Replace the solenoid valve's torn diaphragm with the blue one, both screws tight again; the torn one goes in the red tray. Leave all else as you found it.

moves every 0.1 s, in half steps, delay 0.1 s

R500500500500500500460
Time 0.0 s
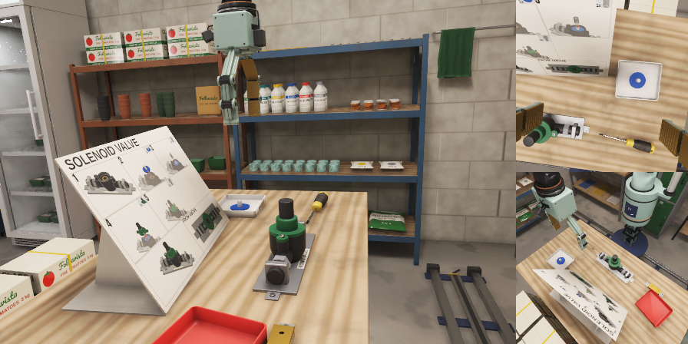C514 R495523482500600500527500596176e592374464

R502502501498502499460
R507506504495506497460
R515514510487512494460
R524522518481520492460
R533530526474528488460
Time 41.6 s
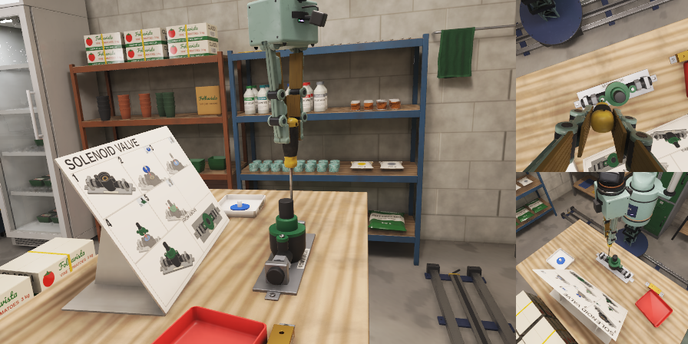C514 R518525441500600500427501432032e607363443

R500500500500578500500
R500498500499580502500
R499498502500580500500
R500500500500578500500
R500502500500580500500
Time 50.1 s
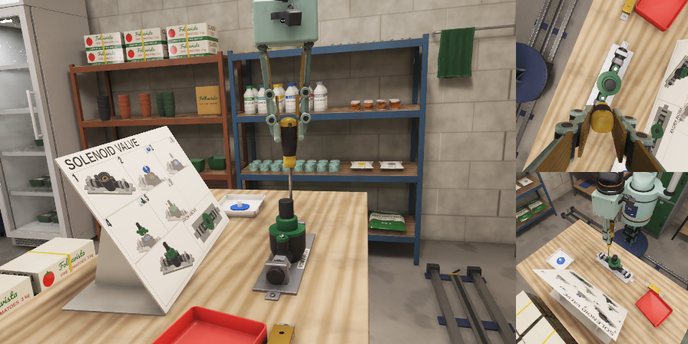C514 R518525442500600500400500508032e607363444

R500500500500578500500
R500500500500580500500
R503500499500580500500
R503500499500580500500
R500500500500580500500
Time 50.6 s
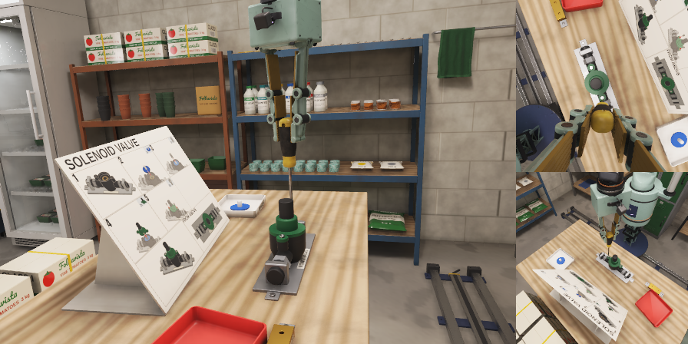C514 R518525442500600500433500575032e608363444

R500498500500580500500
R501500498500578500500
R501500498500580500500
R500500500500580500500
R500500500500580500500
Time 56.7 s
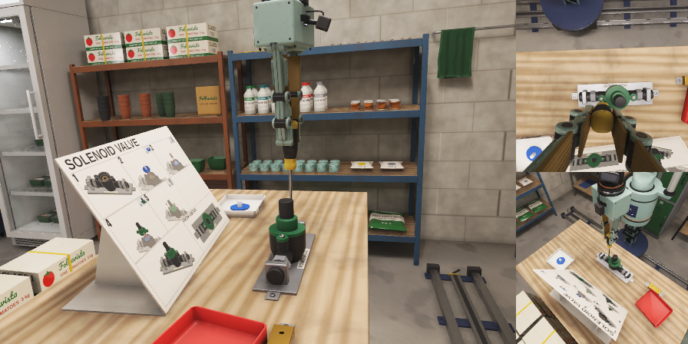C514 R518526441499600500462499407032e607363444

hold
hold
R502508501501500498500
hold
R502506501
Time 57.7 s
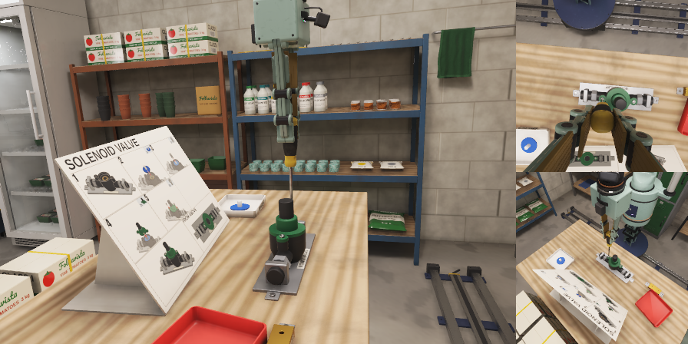C514 R518524441500600500462500408032e607363444

R500500500500580500500
R500500500502578501500
R500500500502578501500
R502498501500580500500
R502500501500580500500
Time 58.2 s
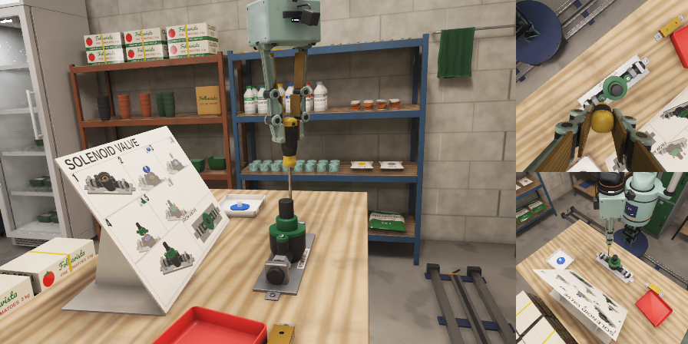C514 R518524441500600501409500460032e607363444

R502500501500580500500
R500500500500578500500
R500500500500578500500
R500500500500580500500
R502500501500580500500
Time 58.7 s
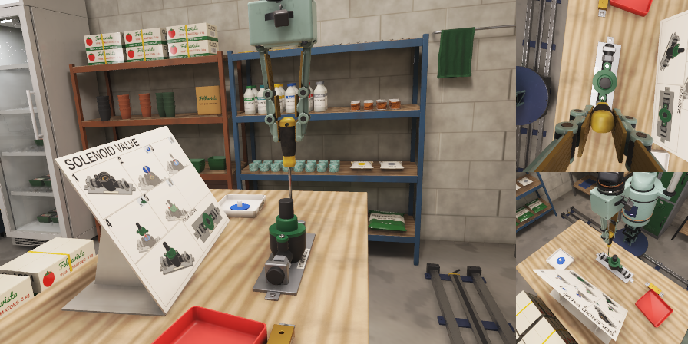C514 R518524442500600500406500534032e607363444

R503500499500580500500
R501500498500578500500
R501500498500580500500
R500500500500580500500
R500500500500580500500
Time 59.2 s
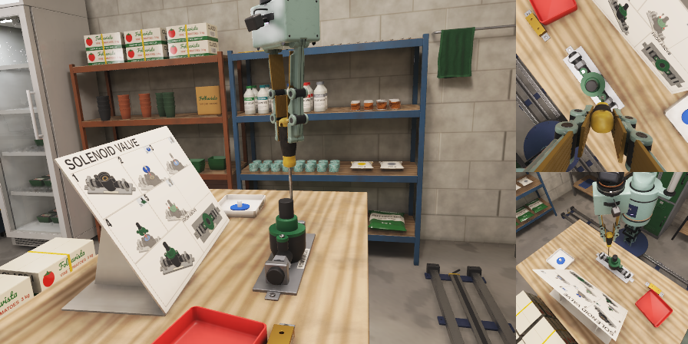C514 R518525441500600500457500590032e608363444

R500500500500580500500
R501500498500578500500
R501500498502578501500
R501500498502580501500
R500500500500580500500
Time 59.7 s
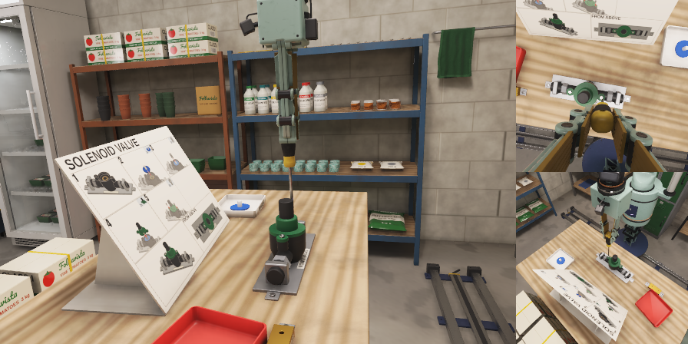C514 R519525441500600501531499595032e608363444

R500500500500580500500
R498500499500580500500
R499500497500580500500
R498500499499580502500
R500500500499580502500
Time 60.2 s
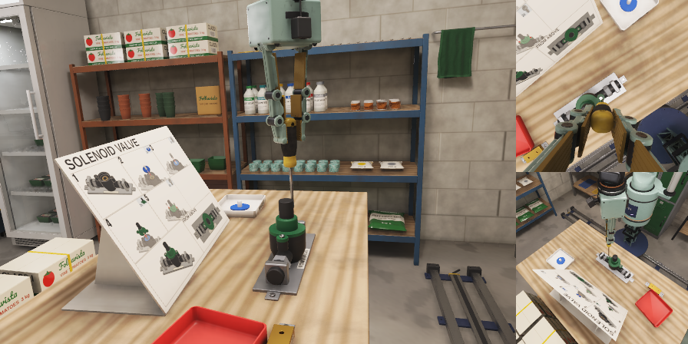C514 R518525441500600500589499546032e607363443

R500500500500580500500
R498500499500580500500
R498502499500578500500
R500500500500578500500
R500500500500576500500
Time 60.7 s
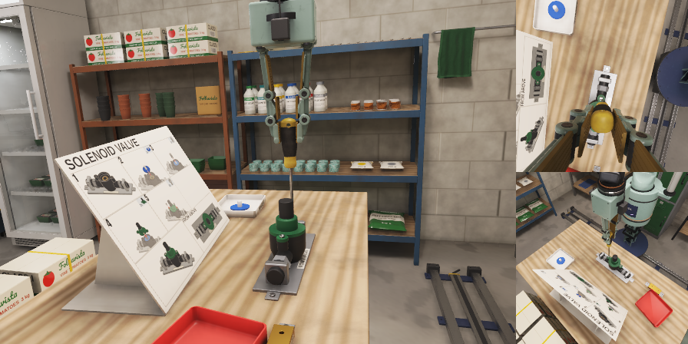C514 R518525441500600500596500472032e607363443

R500500500500572500500
R498500499502554501500
R500500500500526500500
R500500500
hold
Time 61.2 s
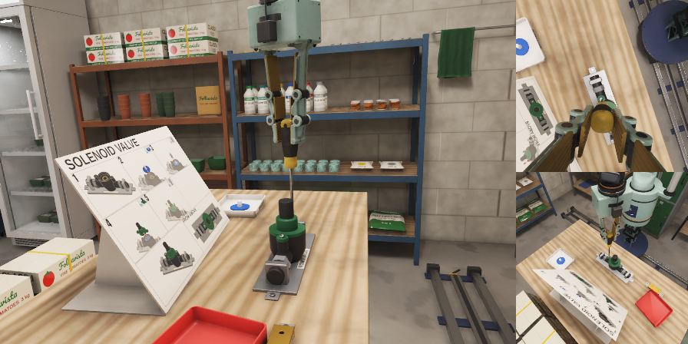C514 R518525441500600500572500431032e607363443

R500500500500500500500
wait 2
R497500501
R494502501
R494504501
R497506501500496500500
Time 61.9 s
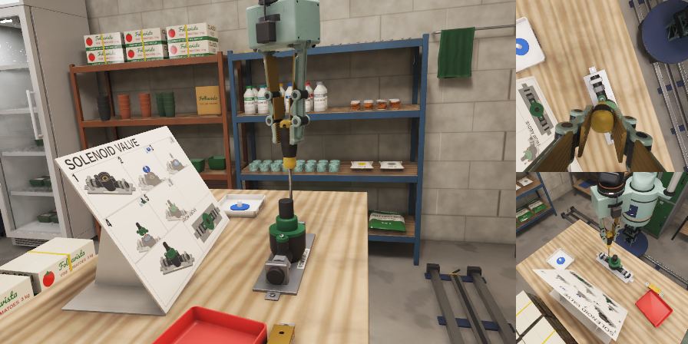C514 R517526441500600500572500431032e606363443

R500506500502466501500
R501504498502436501500
R501504498500422500500
R501504498500420500500
R503504499500420500500
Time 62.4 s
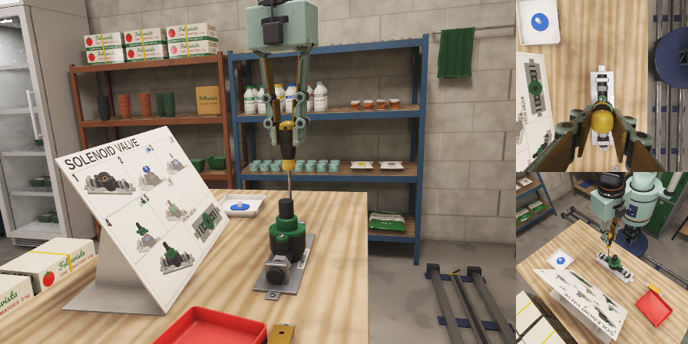C514 R517526441500600501594500465032e606364443

R503504499500420500500
R502504501500420500500
R502504501500420500500
R503504499500420500500
R503504499501420498500
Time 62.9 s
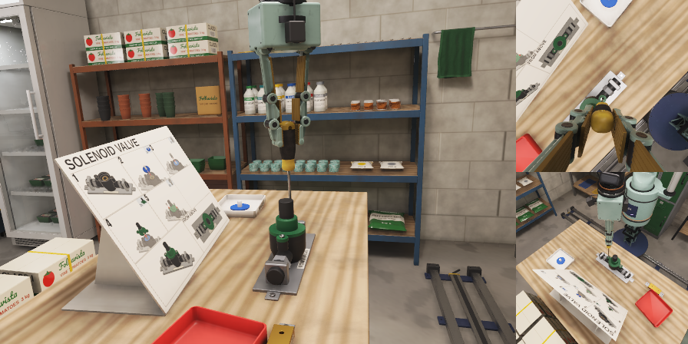C514 R518526441499600500592500540032e606363443

R501504498501420498500
R502504501501418498500
R502504501500420500500
R502504501500420500500
R502504501501420498500
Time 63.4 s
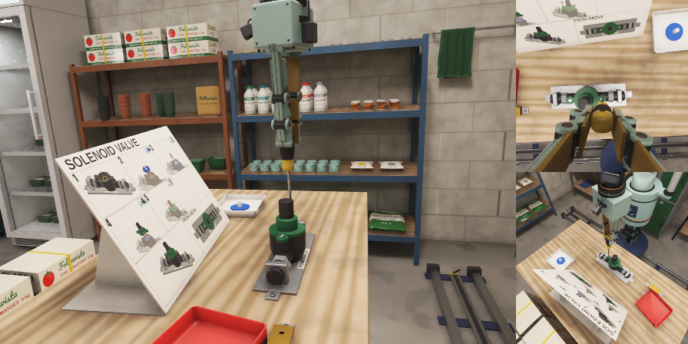C514 R518526441500600500538500593032e606363443

R502504501501420498500
R502504501500420500500
R502504501500420500500
R502504501501420498500
R500504500501420498500
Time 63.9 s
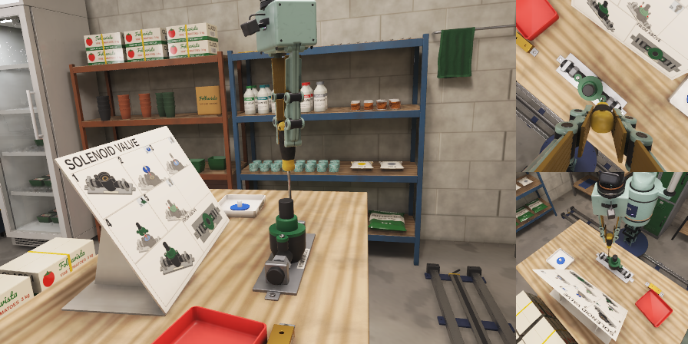C514 R518526441500600500463500593032e606363444

R502504501502420501500
R502504501502420501500
R502504501500418500500
R500504500501420498500
R502504501500420500500
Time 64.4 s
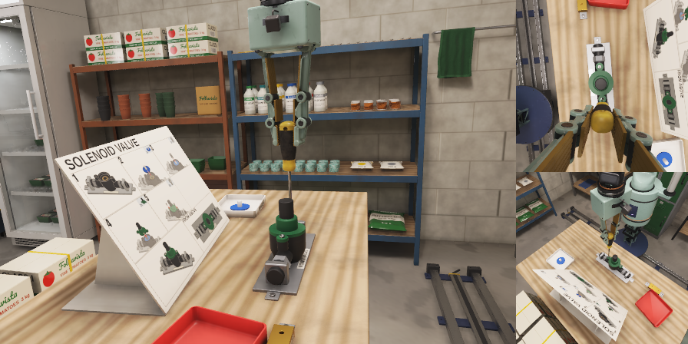C514 R518526441500600500409500540032e606363444

R502504501500420500500
R502502501500420500500
R500502500501420498500
R500502500500420500500
R500502500500420500500
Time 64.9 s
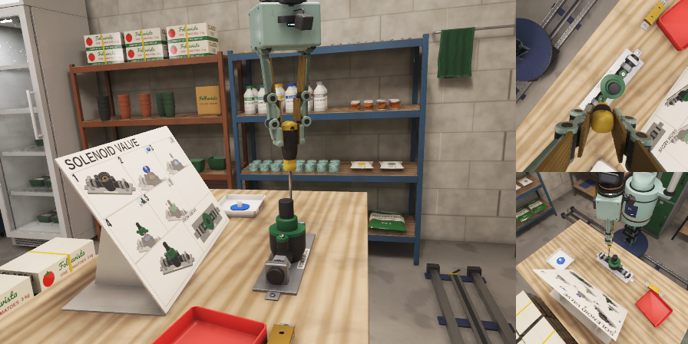C514 R518526441500600500406500465032e606363444

R502502501500420500500
R500502500500420500500
R500502500500424500500
R500502500500432500500
R500502500500452500500
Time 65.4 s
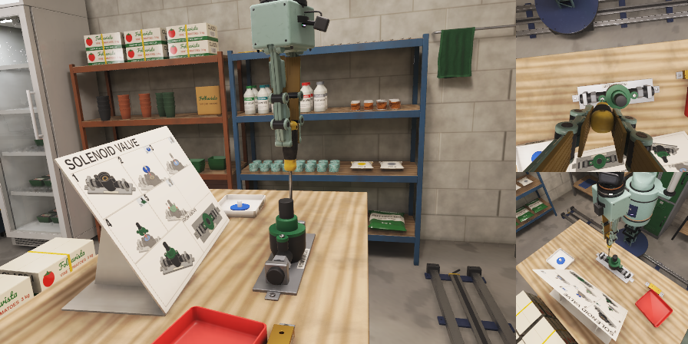C514 R518526441500600500456500410032e606363444

R500502500500480500500
hold
hold
R499492502
R498484503500506500500
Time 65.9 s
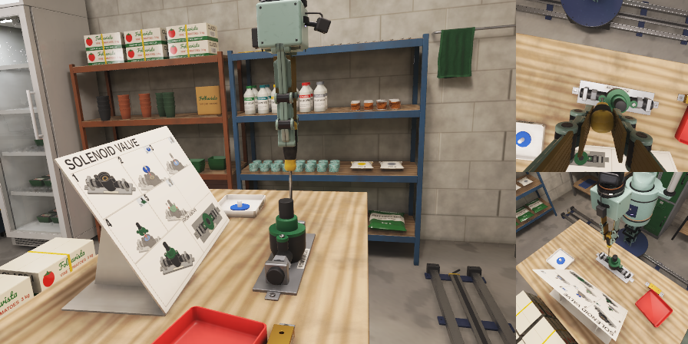C514 R518526441500600500476500403032e606363444

R501486503500534500500
R502494501500564500500
R500500500500578500500
R502500501500580500500
R502500501500580500500
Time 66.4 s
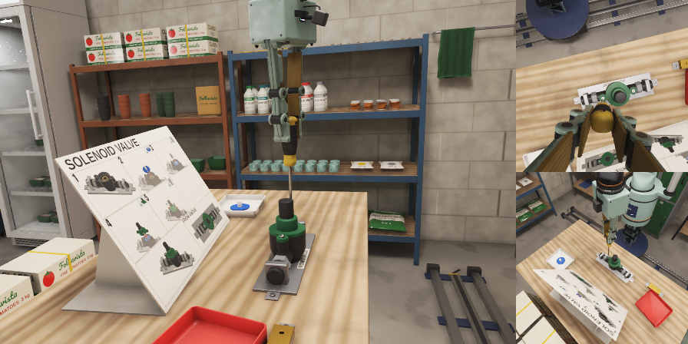C514 R518524442500600500434500425032e608363444

R503500499500580500500
R501500498500578500500
R501500498500578500500
R501500498500580500500
R501500498500580500500
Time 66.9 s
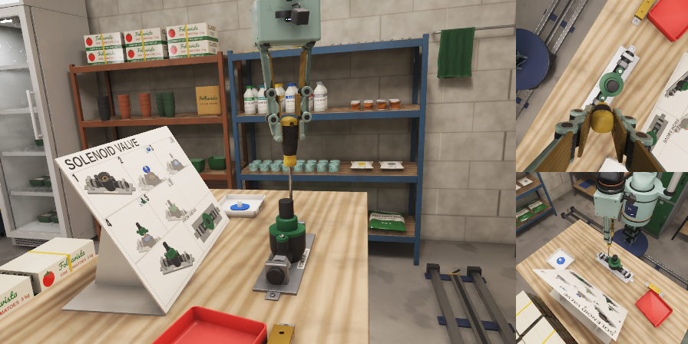C514 R518524442500600500400500492032e608363444

R501500498500578500500
R501500498500578500500
R501500498500580500500
R501500498500580500500
R501500498500580500500
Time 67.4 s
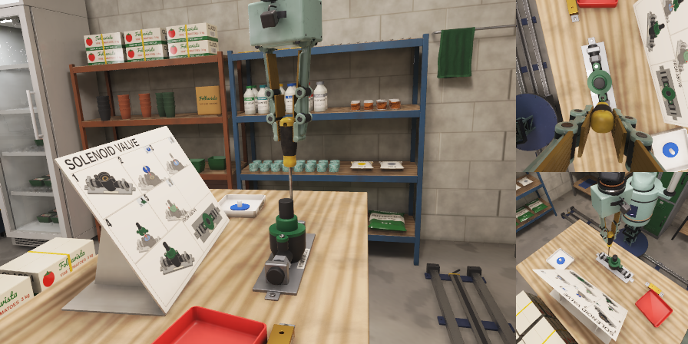C514 R519524441500600501423500564032e608362443

R498500499500580500500
R498500499500580500500
R499500497500580500500
R499498497499578502500
R498498499499578502500
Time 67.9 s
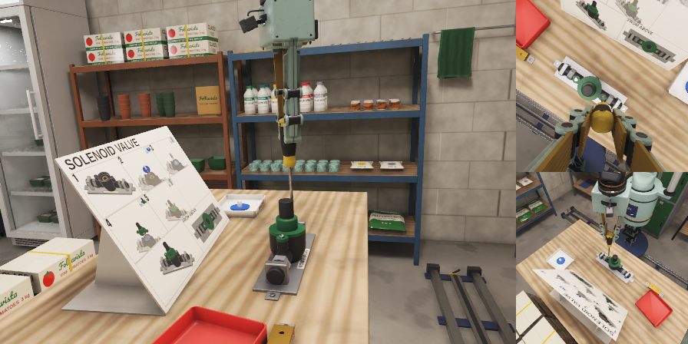C514 R518524441500600501489499599032e608363443

R500500500500580500500
R498502499500580500500
R498500499500580500500
R498500499500580500500
R497500501500580500500
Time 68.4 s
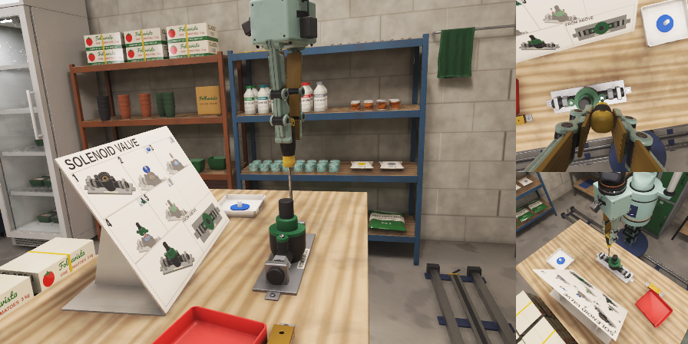C514 R518524440500600501561500579032e608363443

R497500501500578500500
R497500501499578502500
R499500502499580502500
R499500502500580500500
R499500502500580500500
